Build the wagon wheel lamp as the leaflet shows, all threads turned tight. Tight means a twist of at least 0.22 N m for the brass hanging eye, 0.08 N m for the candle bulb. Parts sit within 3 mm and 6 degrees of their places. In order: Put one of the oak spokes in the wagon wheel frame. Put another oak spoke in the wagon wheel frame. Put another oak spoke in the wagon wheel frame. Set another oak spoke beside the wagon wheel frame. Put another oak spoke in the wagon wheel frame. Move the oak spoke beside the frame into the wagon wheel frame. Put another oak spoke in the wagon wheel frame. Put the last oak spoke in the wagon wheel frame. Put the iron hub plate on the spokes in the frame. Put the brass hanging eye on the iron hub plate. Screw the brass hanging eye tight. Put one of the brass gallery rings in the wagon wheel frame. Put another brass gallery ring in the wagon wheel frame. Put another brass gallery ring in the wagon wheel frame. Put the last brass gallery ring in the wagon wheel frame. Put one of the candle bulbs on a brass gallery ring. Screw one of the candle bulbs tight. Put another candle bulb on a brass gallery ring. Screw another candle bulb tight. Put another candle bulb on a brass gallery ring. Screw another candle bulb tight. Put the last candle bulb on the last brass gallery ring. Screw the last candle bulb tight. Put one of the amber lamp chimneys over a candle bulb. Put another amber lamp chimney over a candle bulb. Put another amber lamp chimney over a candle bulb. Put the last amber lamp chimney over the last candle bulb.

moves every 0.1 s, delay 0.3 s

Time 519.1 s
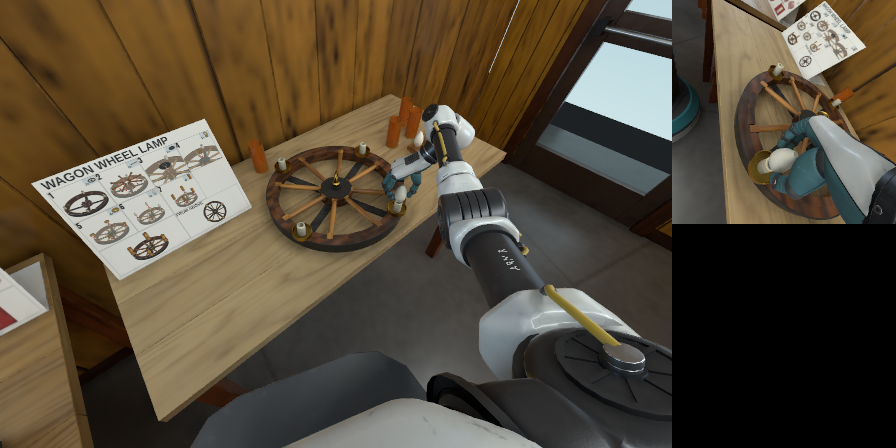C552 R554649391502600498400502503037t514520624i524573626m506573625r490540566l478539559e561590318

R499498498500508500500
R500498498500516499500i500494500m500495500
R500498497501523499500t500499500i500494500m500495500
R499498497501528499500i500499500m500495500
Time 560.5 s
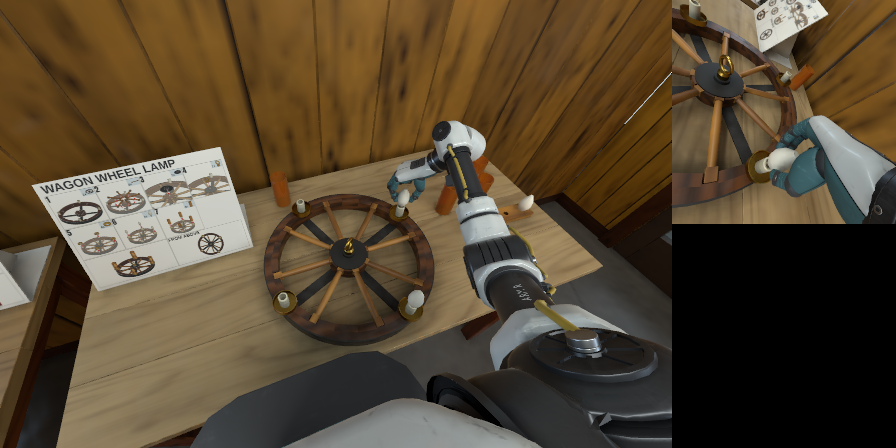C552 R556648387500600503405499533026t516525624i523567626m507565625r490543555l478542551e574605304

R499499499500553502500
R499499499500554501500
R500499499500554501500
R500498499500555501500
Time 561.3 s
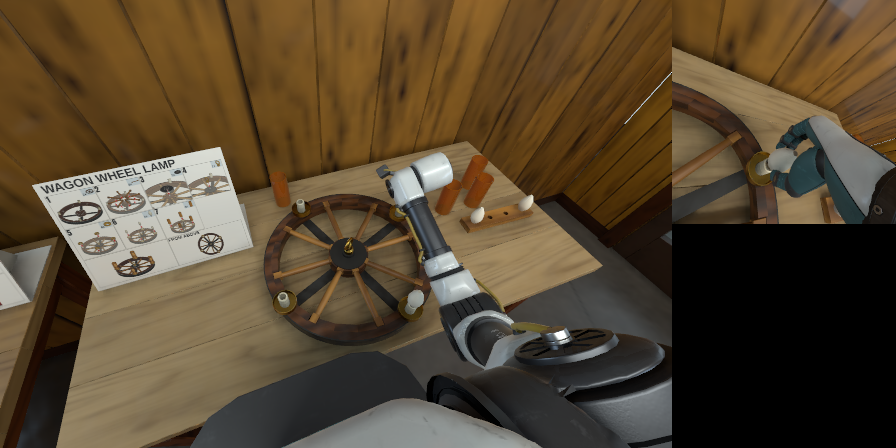C552 R556648387499600503530497595026t515524624i523566626m507565625r490543555l478542551e560624286

R499499499499555501500
R499499499499555501500
R499498499499554501500
R499498499499553502500
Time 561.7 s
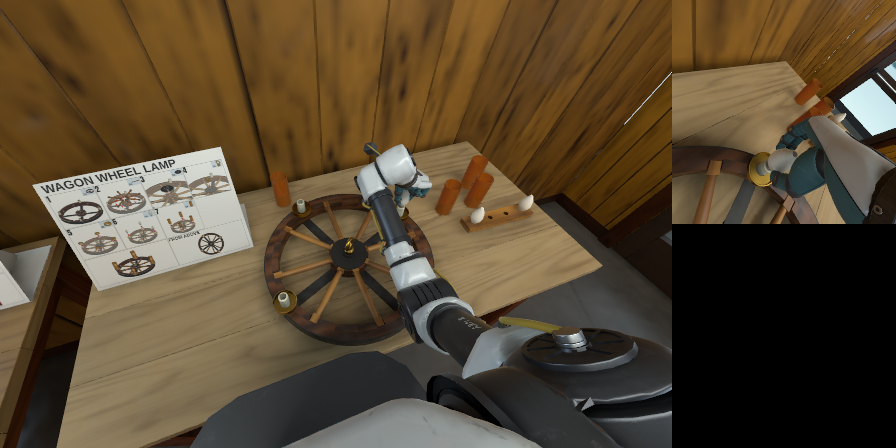C552 R557648387499600504588500548026t514523624i523565626m507564625r490543555l478542551e544620295

R499498498499545502500t504516497i500495498m499492496
R499498498499527501500
hold
R499497499499502500500
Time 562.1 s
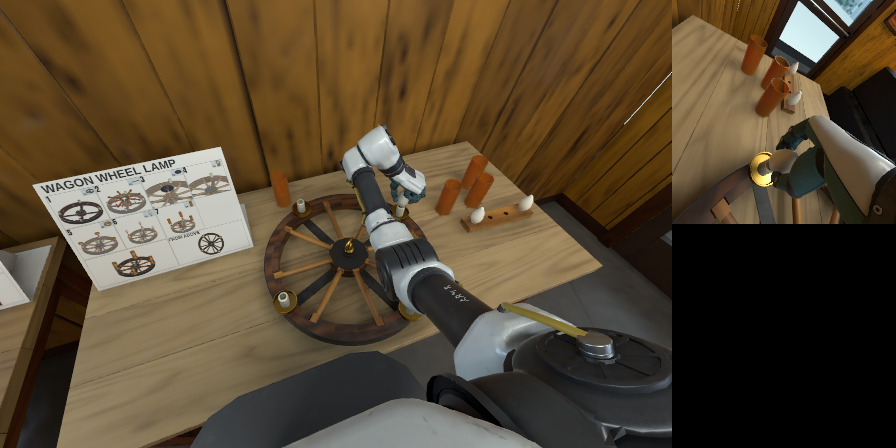C552 R557648387499600504598502480026t513523624i523565625m507564625r490543555l478542551e536606309

hold
hold
R500498499499497501500t503513497i499495499m500493497
R500498499499491500500t501505499i500498500m500497499
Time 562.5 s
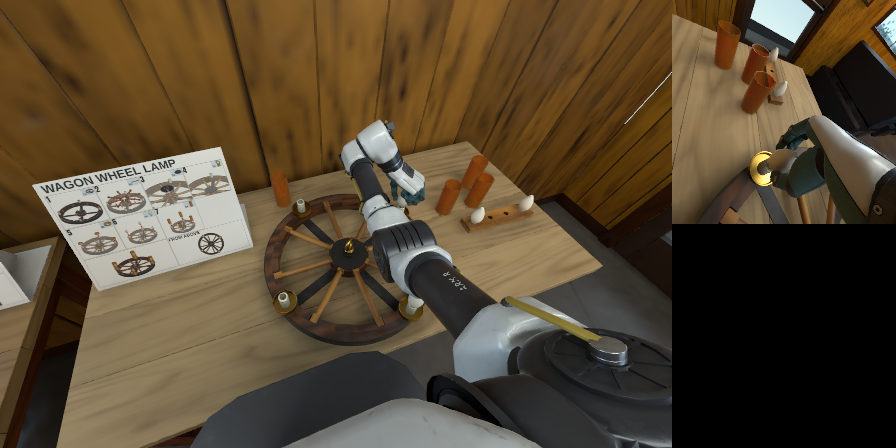C552 R556648387500600504596501471026t515523624i524566625m506564624r490543555l478542551e535603311

R500498500500475500500t500499500i500501500m500501500
R500498500500459499500t500497500i500503500m500503500
R500498500500448499500t500496500i500505500m500504500
R500498499500444498500i500504500m500503500
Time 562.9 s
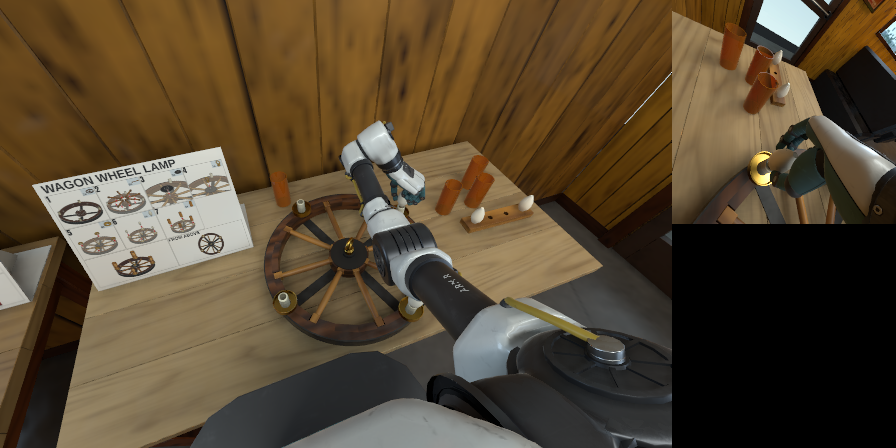C552 R557648387499600503599501486028t515523624i524566625m506565625r490543555l478542551e536607308

R499498499501443498500
R499498499501443498500i500501500m500503500r500499501l500499501
R499498499501442499500t500501500i500501500m500503500r500499502
R499498499500442499500r500498506l500499504
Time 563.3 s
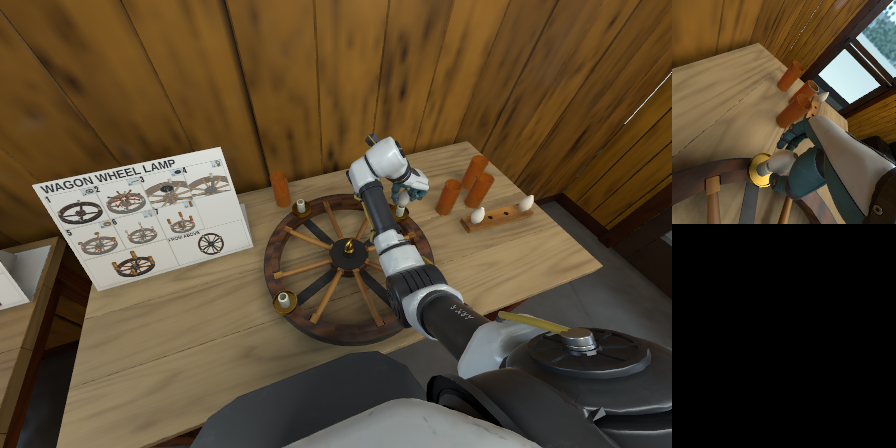C552 R557648387499600503583499556036t515519624i524571625m506569625r490543555l478542551e545620294

R498498499500442499500t500502500i500501500r500499504l500499504
R498498500501443499500i500501500m500501500r500497505l501499506
R498498499501444499500r500498504l500500503
R498498499500446499500l500500503
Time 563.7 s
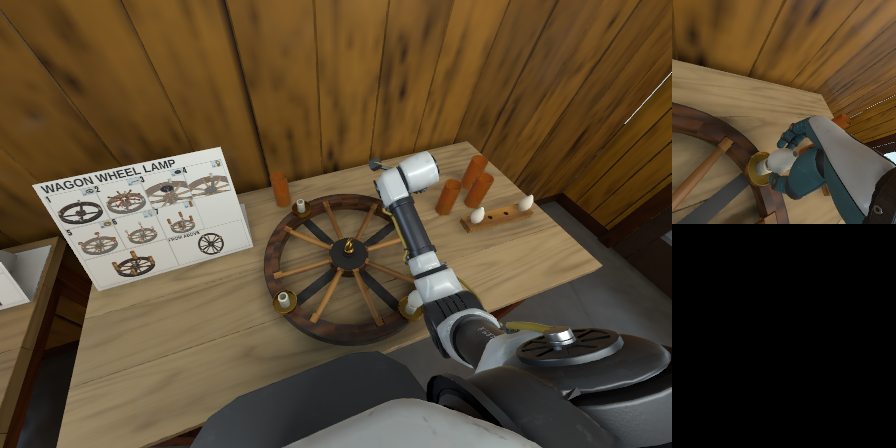C552 R556648387500600502517498598037t515520624i524572625m506572625r490541560l478540554e563623286

R499498499500448500500r500500502l500500502
R499498500500449500500l501499502
R499498499500450500500r500501501
R499497499500449499500r500501501
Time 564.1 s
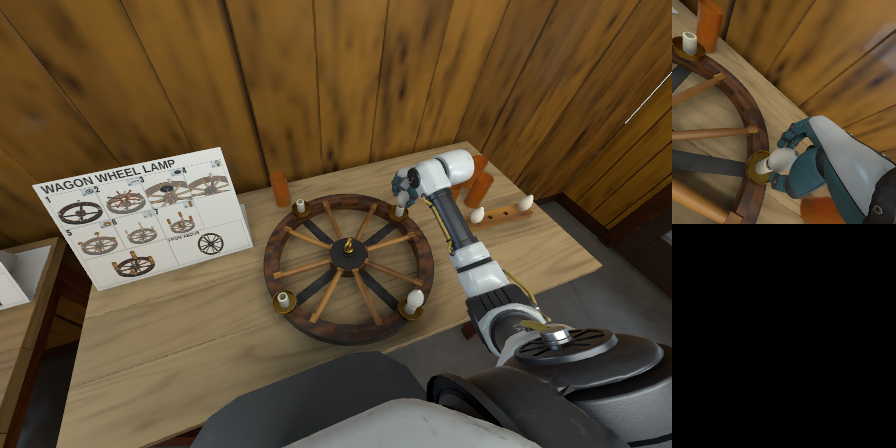C552 R556648387500600503445498584037t515521624i524573625m506573625r490539564l478540558e578616289

R499497499500450499500r500501501
R498497499500456499500
R498497498500463499500
R499497497500468499500
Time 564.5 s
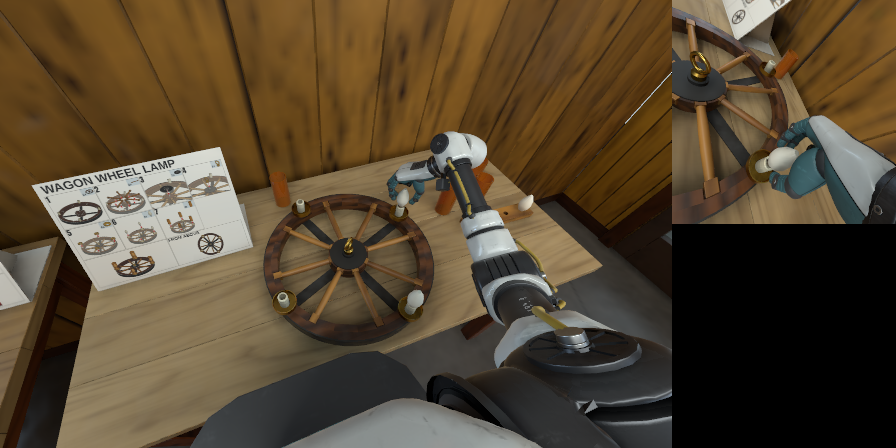C552 R556648387500600503404499530037t515521624i524573625m506573625r490540565l479539559e575606303

R499497497500474500500
R499497497500485500500
hold
hold
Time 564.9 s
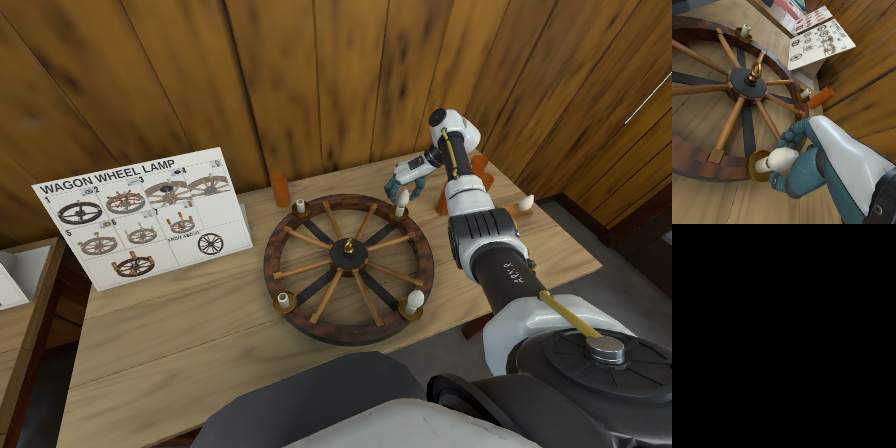C552 R556648387499600503401499484037t515521624i524573625m506573625r490540566l479539560e564593316

hold
hold
hold
hold
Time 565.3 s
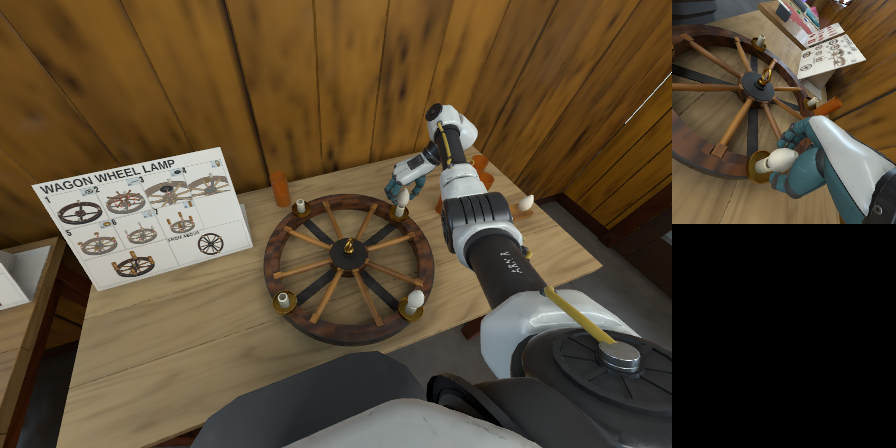C552 R555648387499600503402499480037t515521624i524573625m506573625r490540566l479539560e563591317

R499498498
hold
R499498498
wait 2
R499498498500503500500t500505500i500495500m500496500
R499498498500508500500
R500499498500518500500t500505500i500495500m500496500
R500498498500528501500t500499500i500495500m500496501
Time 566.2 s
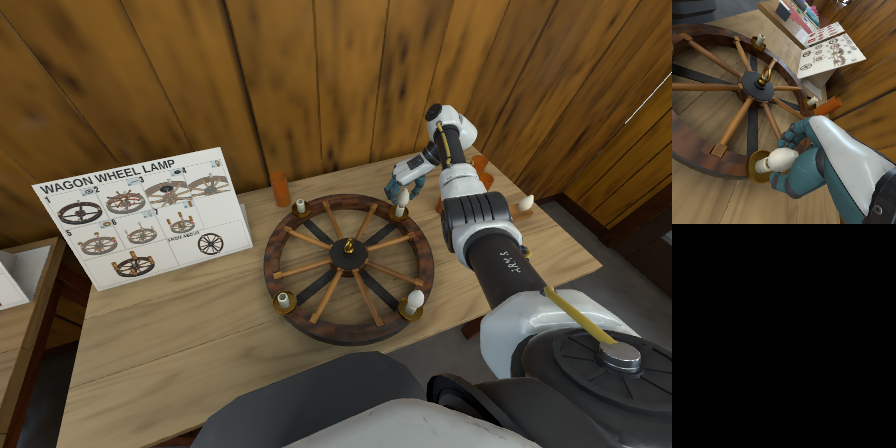C552 R555648387499600503402499480037t515521624i524573625m506573625r490540566l479539560e563591317

R500498497500534501500i500499500m500496501
R500498498500539501500m500495500
R500498499500546501500t501502499i499498499m500499499
R500498499500550502500t501508499i499495499m500496498r500500499l500500499
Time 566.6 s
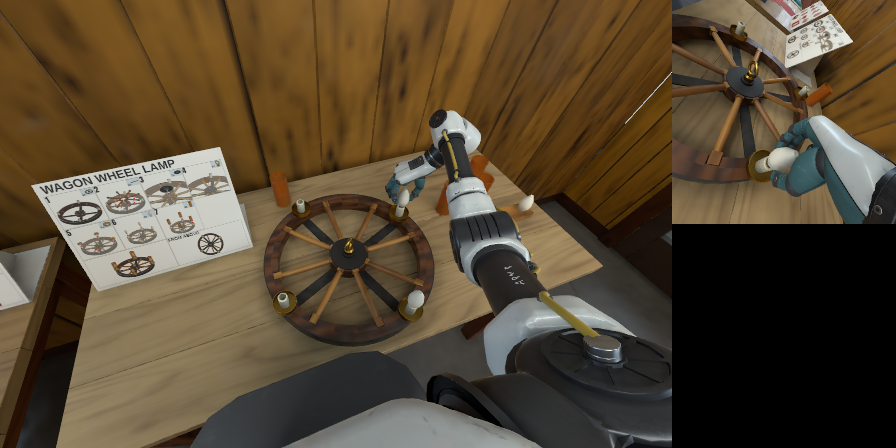C552 R556648387499600502400499503029t514523625i524568626m506568625r490540566l479539560e569599310

R500498499500551502500t502513497i499493498m500494497r500500497l500500497
R500498499500551502500t502515497i499491498m500492497l501500497
R499498500500553501500t501514497r500500497
R499498499500554501500r500500497l501501497
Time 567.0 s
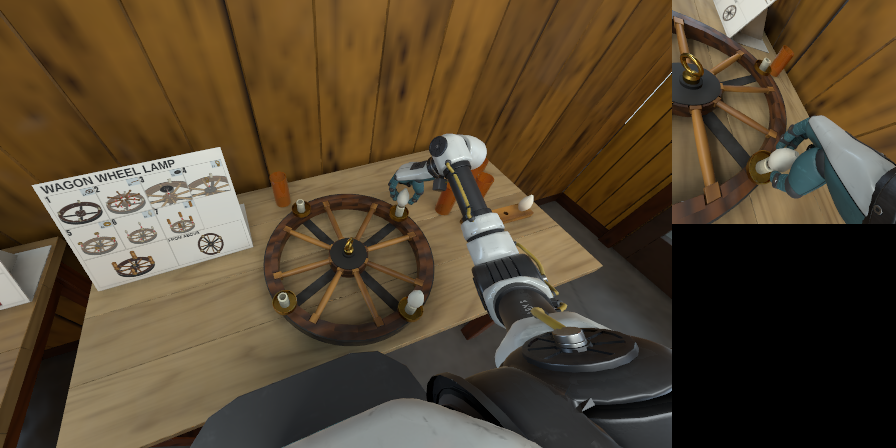C552 R556648387499600502424498566028t515524624i524567625m506567625r490540565l479539559e580613292

R499498499500556501500
R500498499500557501500r500500497
R500498499500558501500t502514497r500500497l500500498
R500498499499558501500
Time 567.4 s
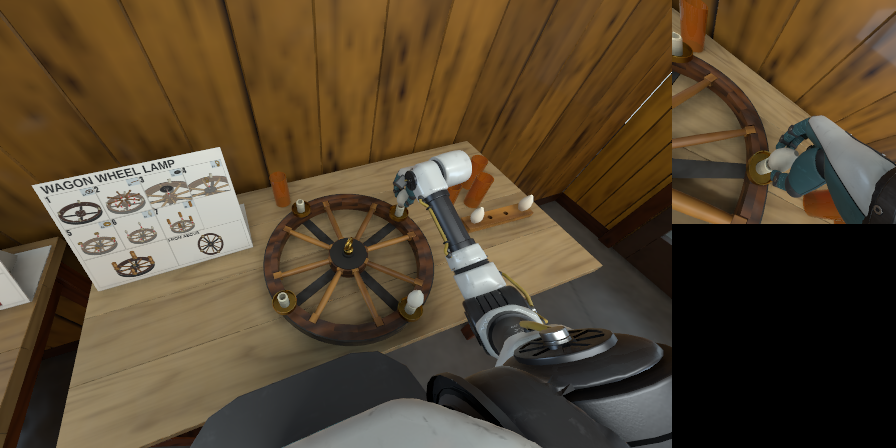C552 R556648387499600502487497599027t514524624i524566625m506566625r490540561l479540555e569622285

R500498499499558501500
R500498499499559501500r499501498l500501498
R499498499499558501500
R499498499498558501500
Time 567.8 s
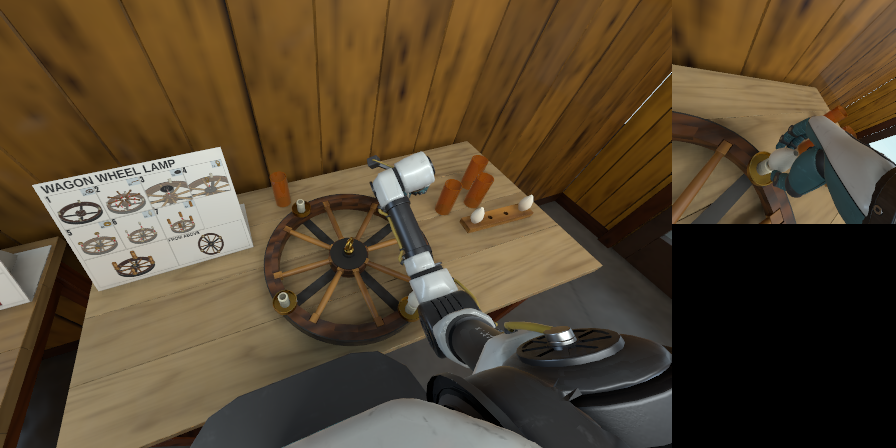C552 R556648387498600503553498585027t514524624i524566625m506566625r491540558l479540553e554624288

R499498499498555501500m499494498r500502499l500501499
R499498498498551501500
R499497498499535500500
R499497498499517500500
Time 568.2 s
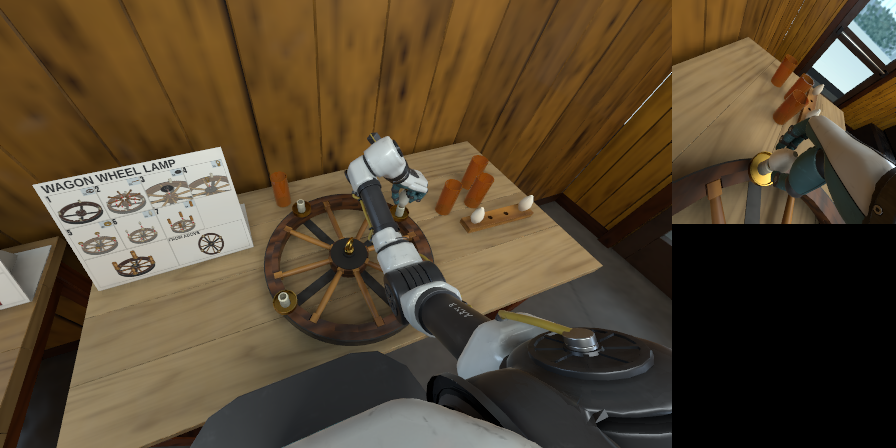C552 R557649387498600504599501512027t513523624i524565625m506565625r490541557l479541551e538611305

hold
Rt504516496i499494498r500501500
hold
R500497499499499500500t502510498i499496499m500497499
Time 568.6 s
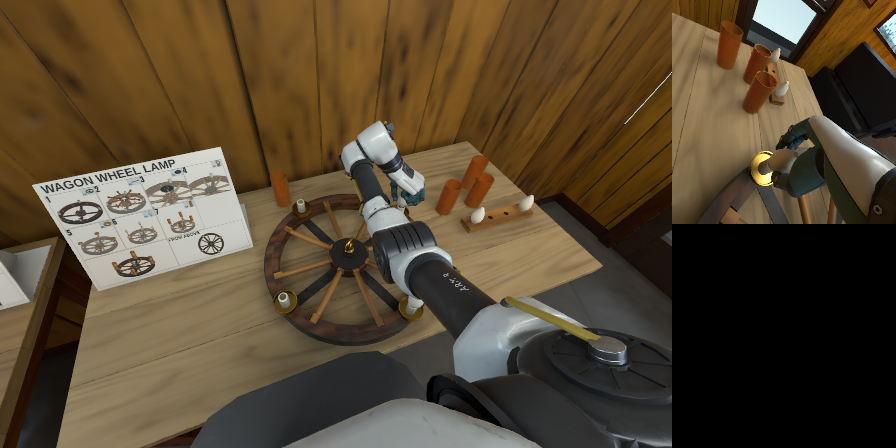C552 R557649387500600504596501472026t513524624i524565625m506565625r490542556l478542551e535603311

R500497499500496500500t500501500i500499500m500499500r500499500
R500497499500487500500t499498500i500501500m500502500
R500498499501471499500t499496500i500503500m500504500
R499499499501456499500t500496500i500504500m500505500
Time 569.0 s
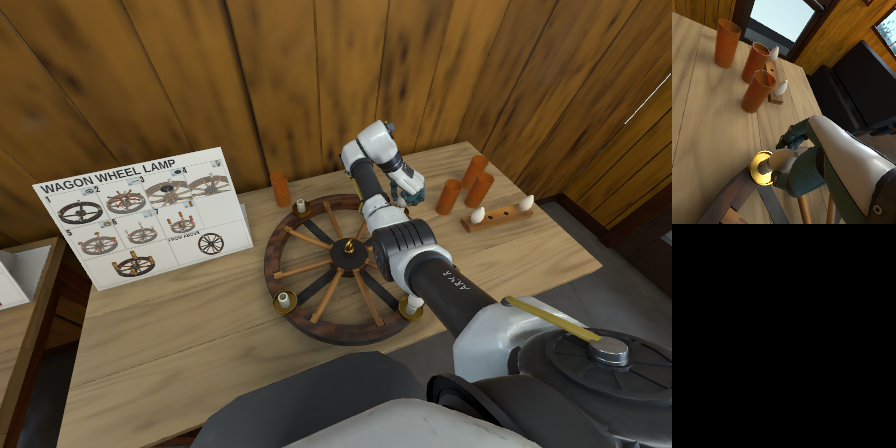C552 R556649386499600503596501472027t514523624i524566625m506565625r490543556l478542551e535603311

R499499498500447498500t500497500
R500498499500444498500t501500500i500504500m500503500r500499503l500499503
R500498499501443498500r500499504
R499498500501442499500t501502500m501502500r500497505l501498506
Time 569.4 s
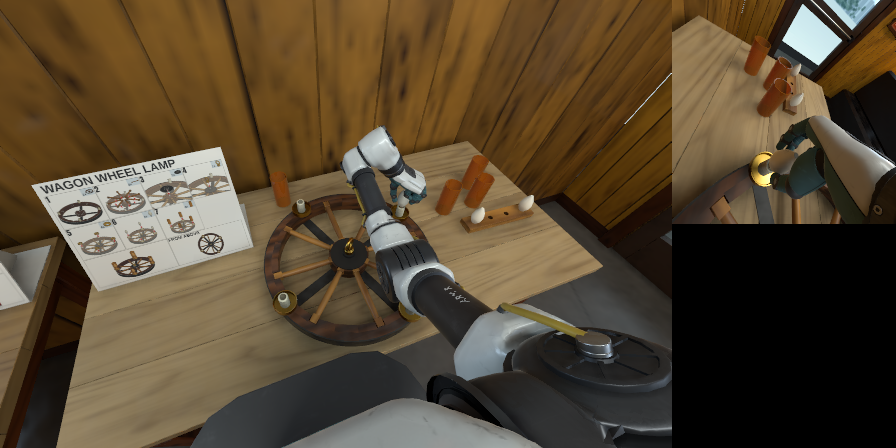C552 R556649387499600503599501516035t513519624i524569625m506570625r490542556l478542551e540616299

R498498500501442499500r500499506l500499504
R498498500501442498500t501501500l500500502
R498498499501442498500r500501503l500500502
R498498499500443499500r500500502
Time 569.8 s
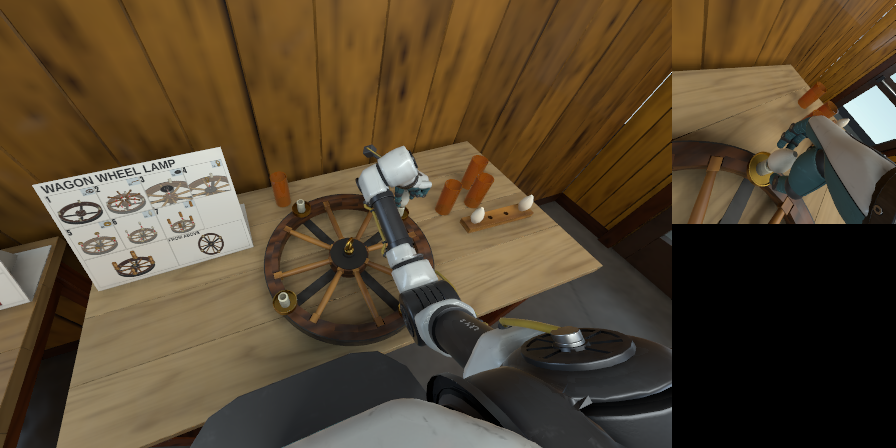C552 R557649387499600503566499575037t514520624i524572625m506572625r490540560l478540554e550623290

R499498499500444499500
R499498499500447500500l500500502
R499498499500449500500
R499498499500449500500
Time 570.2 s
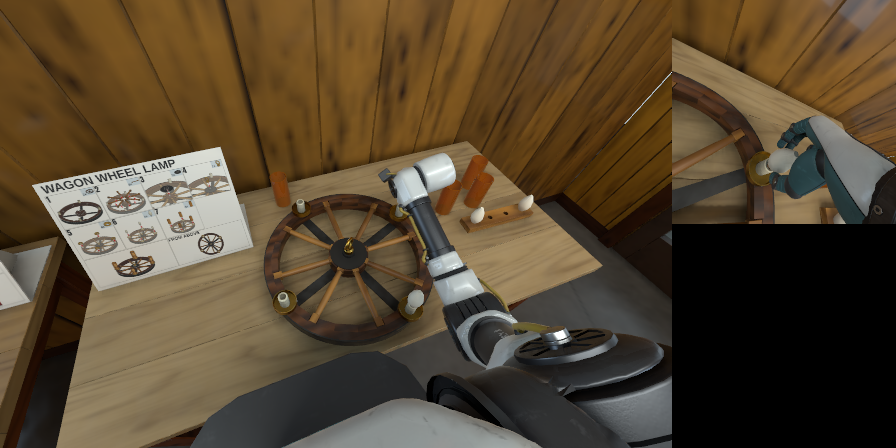C552 R556648387500600503482497598037t515520624i524572625m506573625r490540565l478540558e574620286

R499498499500449499500
R499498499500449499500
R499497499500451499500
R498497499500459500500
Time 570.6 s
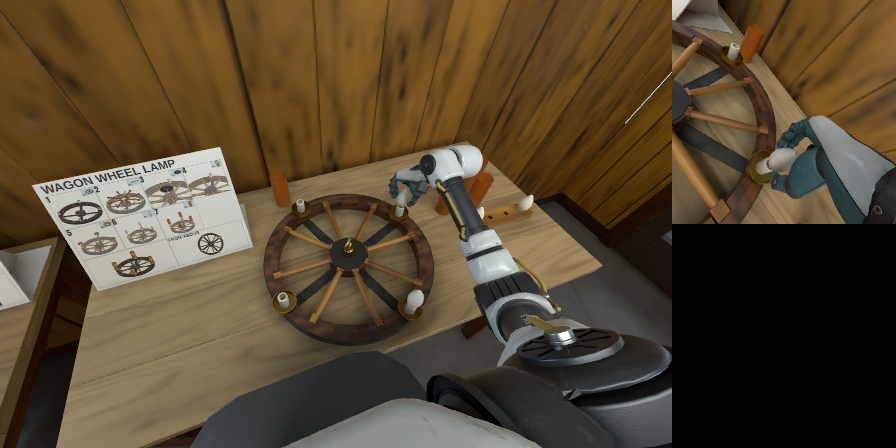C552 R555649387500600503422498563037t515520624i524572625m506573625r490540566l478540559e579610296

R498497498501466500500
R499498498501469499500
R499497497500477499500
R498496497500488499500
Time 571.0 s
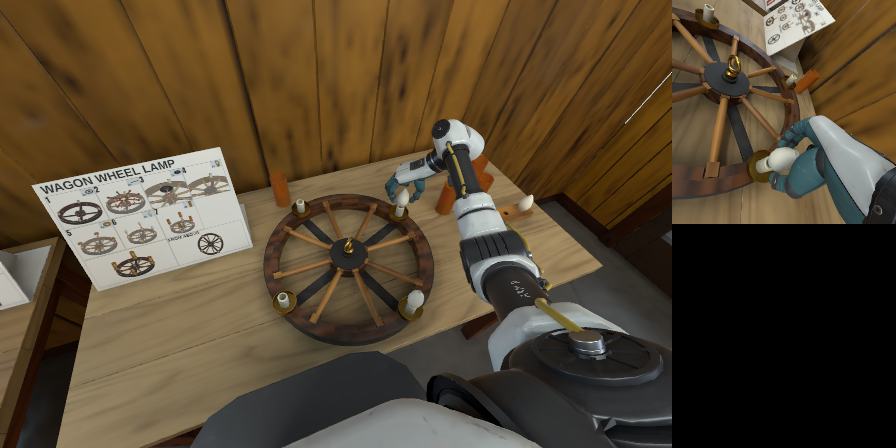C552 R555649387499600503400499507037t515520624i524572625m506573625r490540566l478540560e569599310

R500498497
hold
R500498498500500500500
hold
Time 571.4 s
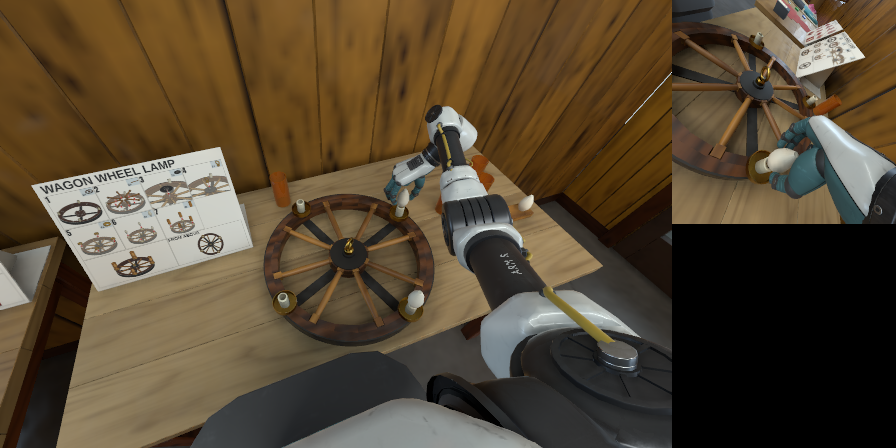C552 R555648387499600503402500480037t515520624i524572625m506573625r490540566l478540560e563592317

hold
R499498498500503500500t500505500i500495500m500495500
R499498498500508500500
R500498498500518500500t500505500i500495500m500495500
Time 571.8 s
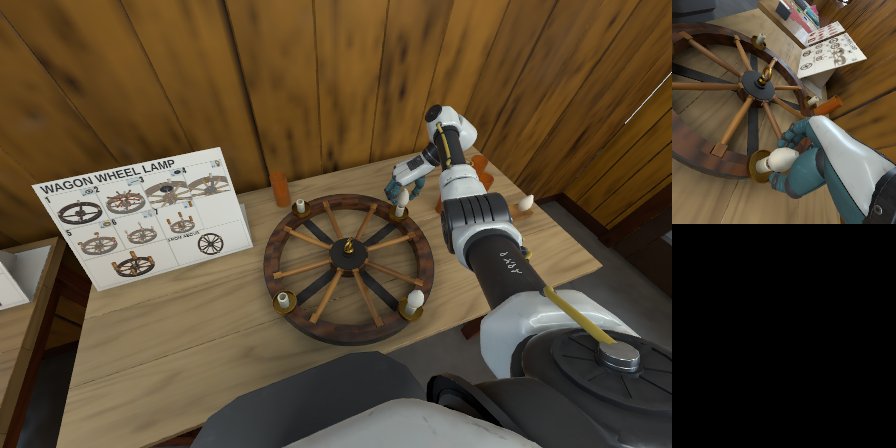C552 R555648387499600503402500480037t515520624i524572625m506573625r490540566l478540560e563591317

R500498498500528501500t500499500i500495500m500495500
R500498498500534501500t501499500i500499500m500495500
R500498498500540501500m500495500
R500499499500546501500t501506499i499497499m500498499
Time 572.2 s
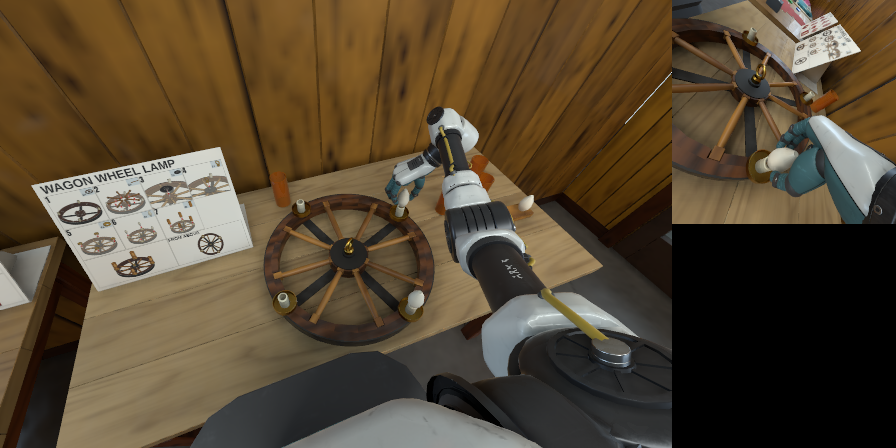C552 R556649387500600503400500497030t514523625i524568626m506568625r490540566l478540560e569600310

R500499499500550502500t501512498i499494499m500496498r500501498l501500498
R500499499500550502500t501516496i499492498m499494497r500500497
R500498499500551502500t502516496m499493497l501500497
R500498499500553501500i499492498m499492497r500500497
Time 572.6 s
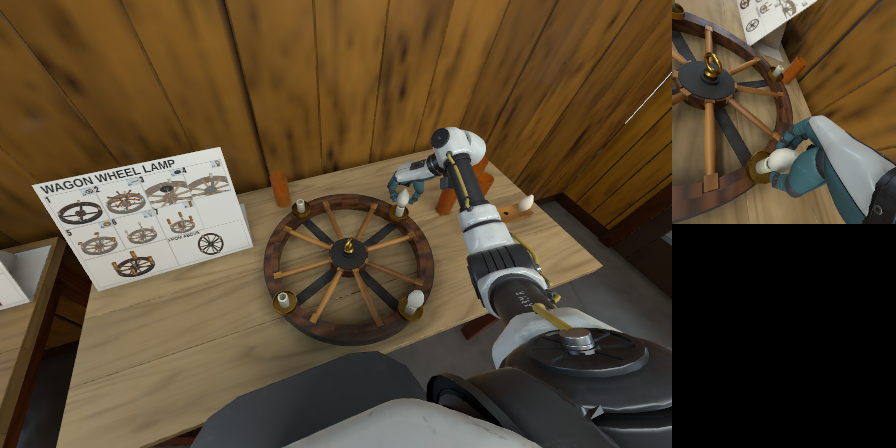C552 R555649387500600502414499551028t515523625i524567625m507566626r490540565l478540559e579611295

R500498500500555501500r500500497l500500498
R500498500500557501500t502514497i499491498l500500498
R500498499500557501500r500500497l500501498
R500498499500558500500
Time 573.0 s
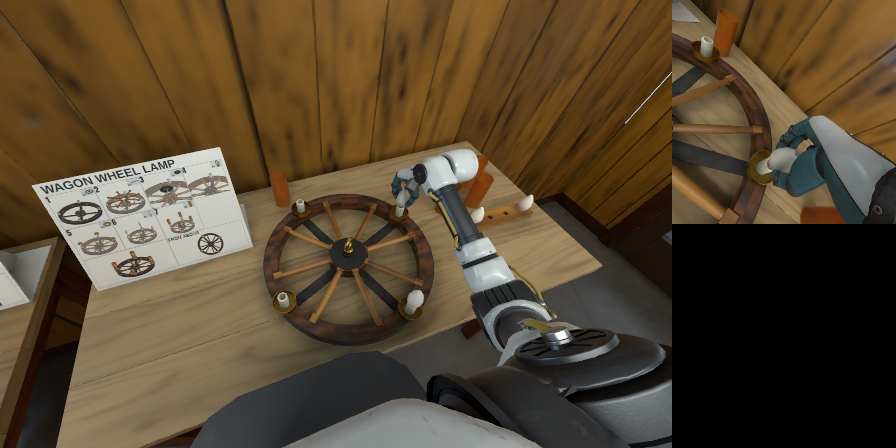C552 R556649387499600502469498595026t514525624i524567625m506566625r491540562l479540556e573620286

R500498499499559500500r500501497l500501498
R500498499499558500500
R499498499499558501500
R499498499499558501500t501516496i499493498m500494498r499501499l500501498
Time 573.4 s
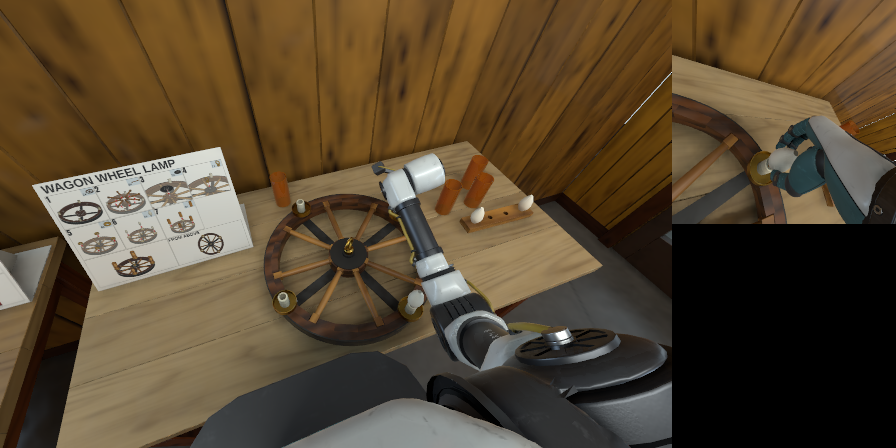C552 R556649387498600503545498589026t515524624i524566626m506565625r491540559l479541554e554624288

R499498499499557501500
R499498499499555500500
R499498498498551500500t503516496r500501499
R499497498498535501500
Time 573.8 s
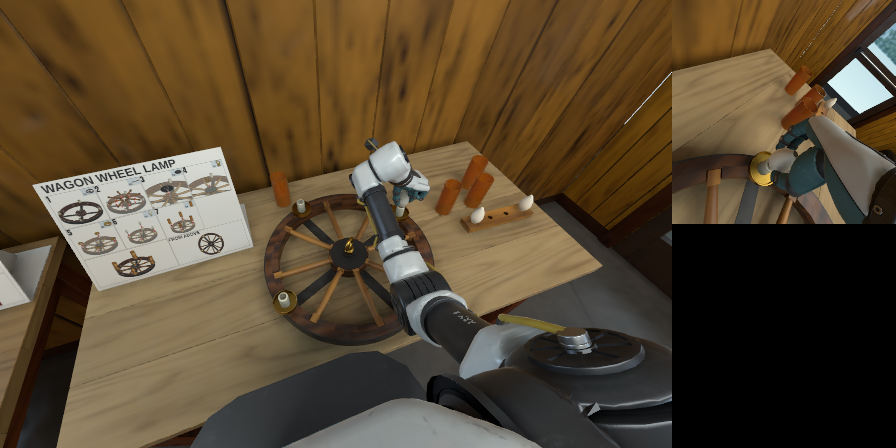C552 R557649387498600504592501540026t514524624i524565625m506565625r490541557l478541552e542618297

R499497498499517500500
hold
hold
R500497499499497500500t504514497i499494498m500495498r500501500
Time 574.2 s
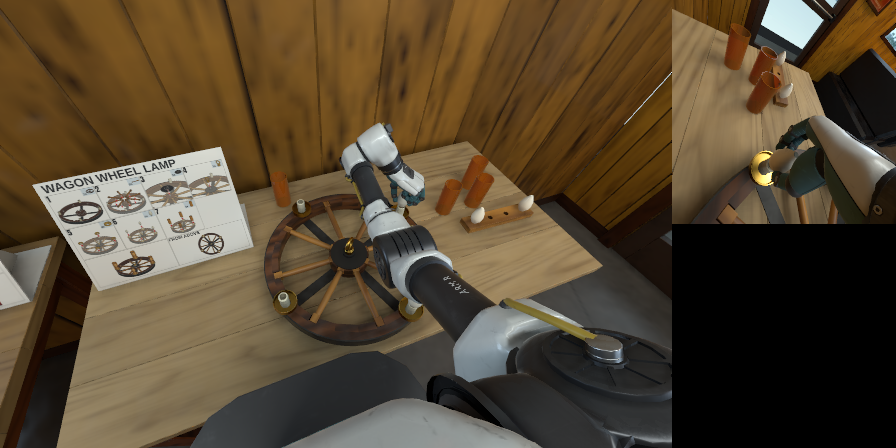C552 R557649387499600503597502475026t513524624i524565625m506565625r490542556l478542551e535604311

R500497499500491500500t501506499i500497499m500498499
R500498500500475500500t499499500i500501500m500501500r500499500
R500498500501459499500t499497500i500503500m500503500r500499500
R500498499501448499500t500495500i500505500m500505500
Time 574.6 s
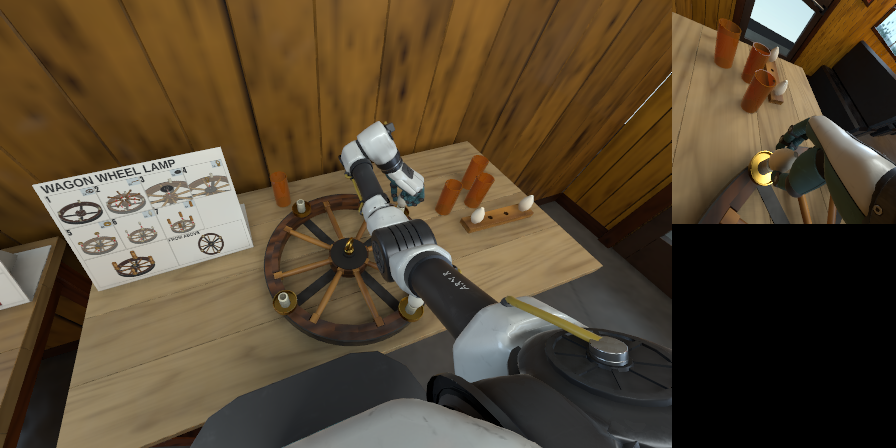C552 R556649386500600503596501474026t514524624i524566625m506565625r490542556l478542551e535604310

R500498499501445498500
R499498499501443498500
R498498499501442498500t501501500i500502500m500503500r500500503l501498502
R499498499501442498500i500502500r500499503l501497503
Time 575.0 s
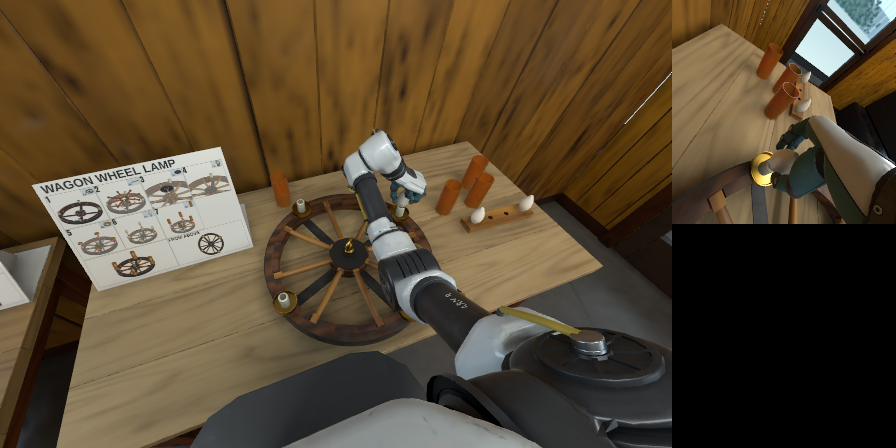C552 R557649387499600503598501521032t513521624i524568625m506568625r490542556l478542551e539615301

R499498500500442498500t501502500r500499507l501498506
R499498500500443499500t501501500l500499505
R498498499501443499500
R498498499501444499500r500500502l500500502
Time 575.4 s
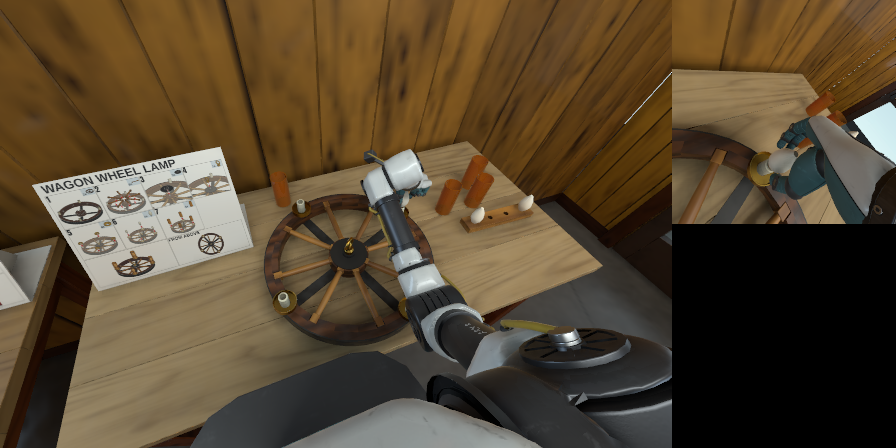C552 R556649387499600503554498584037t514519624i524572625m506572625r490541558l479540553e553624288

R498498499500446499500r500500502l500500502
R499497499500448499500
R499497499500450500500r500500502
R499498499500449500500
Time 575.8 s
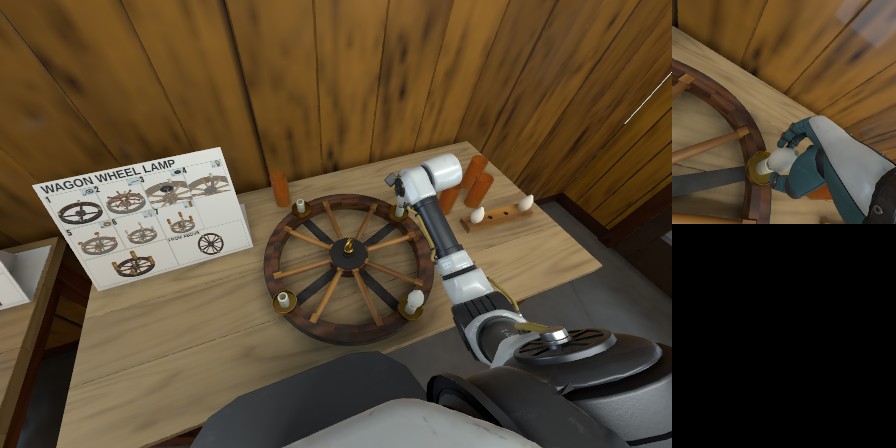C552 R556649387500600503469497595037t515520624i524573625m506573625r490540564l479539558e576618287

R499498500500449500500
R499497499500450499500
R498497498500457499500
R498497498500465499500
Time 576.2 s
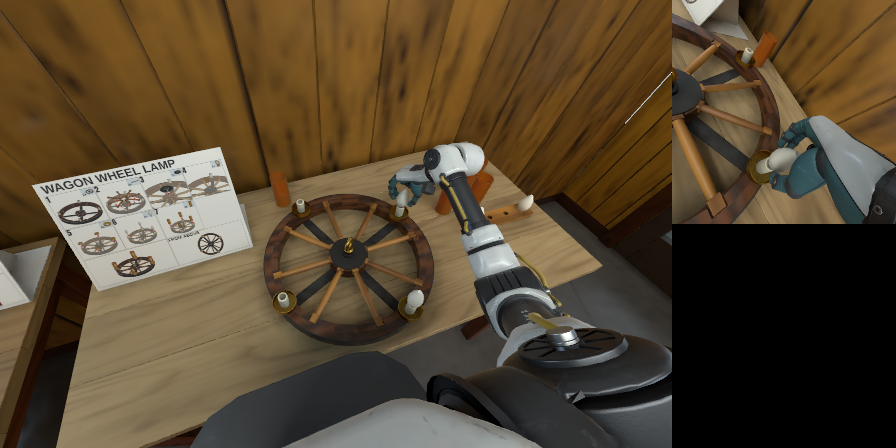C552 R555649387500600503415498553037t515520624i524573625m506573625r490540566l478539559e577608298

R499497498500469499500
R499497498500474499500
R499497497500484500500
hold
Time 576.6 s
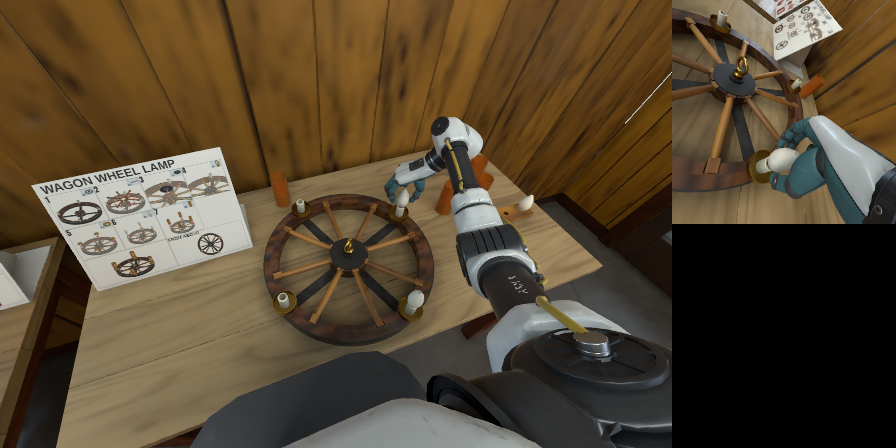C552 R555649387499600503400499499037t515520624i524573625m506573625r490540566l478539559e567597313

hold
hold
hold
R499498498501503499500t500505500i500495500m500496500
